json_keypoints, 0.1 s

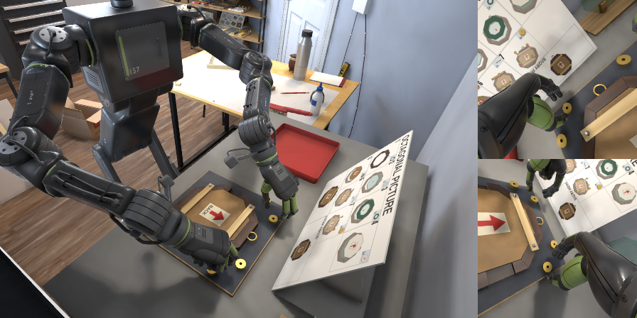R 625 -235 59, 0 0 -100, 67 74 0, 33, tips 15 23 124, 24 71 126, 7 71 125, -10 41 65, -22 40 58. L 641 -18 58, 0 0 -100, -100 3 0, 33, tips 15 -23 124, 23 -71 126, 6 -71 125, -10 -40 65, -22 -39 58. Base. Camera 876 -457 632, -50 59 -64, 75 67 4
{"right": {"points": [625.0, -234.8, 178.8, 607.1, -255.2, 58.9, 642.8, -215.5, 58.7], "thumb": [14.8, 22.8, 124.1], "index": [23.9, 71.1, 125.8], "middle": [6.8, 71.2, 125.1], "ring": [-9.7, 41.1, 65.4], "little": [-21.7, 39.6, 58.4]}, "left": {"points": [641.3, -17.6, 178.4, 614.5, -16.8, 58.4, 667.9, -18.4, 58.4], "thumb": [15.3, -22.8, 124.2], "index": [23.5, -71.2, 125.6], "middle": [6.5, -71.2, 125.4], "ring": [-9.8, -40.5, 64.6], "little": [-21.6, -39.3, 58.4]}, "base": [0.0, 0.0, 0.000]}

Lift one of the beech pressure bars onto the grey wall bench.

{"right": {"points": [624.8, -234.6, 199.4, 606.7, -254.9, 79.6, 642.4, -215.2, 79.3], "thumb": [14.8, 22.9, 124.1], "index": [23.9, 71.2, 125.8], "middle": [6.7, 72.0, 125.1], "ring": [-9.7, 40.1, 65.8], "little": [-21.7, 39.7, 59.0]}, "left": {"points": [641.1, -17.4, 199.3, 614.0, -16.6, 79.3, 667.6, -18.1, 79.2], "thumb": [15.4, -22.3, 124.2], "index": [23.4, -71.0, 125.6], "middle": [6.4, -71.1, 125.3], "ring": [-9.8, -40.5, 65.6], "little": [-20.8, -39.3, 59.7]}, "base": [-0.2, -0.1, 0.000]}
